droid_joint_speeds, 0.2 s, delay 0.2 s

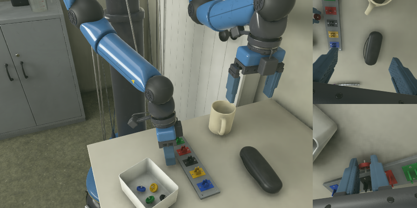R joints -33 17 56 -1 -60 -47, 485 47 24, 19 11 -97, -97 18 -17, 23. L joints 3 15 100 0 -115 -3, 512 239 243, 0 0 -100, 0 100 0, 94. Torso joints 845. Camera 975 -109 602, -78 18 -60, 22 97 0

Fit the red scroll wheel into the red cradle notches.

[-0.22, -0.16, 0.21, -0.36, 0.18, -0.73, 1.00, 0.00, 0.00, 0.00, 0.00, 0.00, 0.00, 0.00, 0.000]
